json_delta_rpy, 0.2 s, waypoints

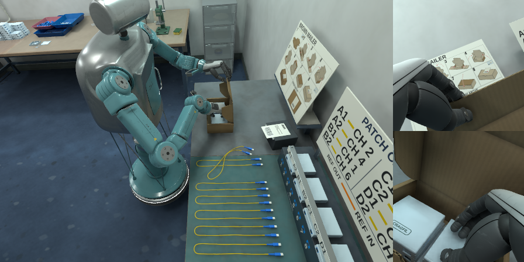R 456 -38 861, 3 38 -92, 99 10 8, 29, tips 15 26 124, 21 69 125, 4 69 125. L 510 30 1032, 64 -43 -63, -71 -1 -71, 0, tips 16 -38 124, 21 -52 126, 4 -49 124. Base. Camera 416 -858 1621, -7 68 -73, 100 2 -7

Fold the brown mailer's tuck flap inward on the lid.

{"right": {"position": {"x": -1.0, "y": 0.1, "z": -5.7}, "rotation": {"roll": -0.2, "pitch": 0.5, "yaw": -0.2}, "grip": 0.32, "thumb": {"thumb_x": -0.1, "thumb_y": -1.8, "thumb_z": 0.5}, "index": {"index_x": 0.0, "index_y": 0.6, "index_z": 0.0}, "middle": {"middle_x": -0.4, "middle_y": 0.3, "middle_z": 0.4}}, "left": {"position": {"x": -6.6, "y": -0.1, "z": -3.9}, "rotation": {"roll": 0.3, "pitch": -9.1, "yaw": 0.0}, "thumb": {"thumb_x": 2.3, "thumb_y": -28.1, "thumb_z": -13.0}, "index": {"index_x": -2.0, "index_y": 19.8, "index_z": -10.0}, "middle": {"middle_x": 0.9, "middle_y": 7.3, "middle_z": -4.1}}, "base": {"forward": 0.1, "left": -0.1, "turn_left": 0.0}}
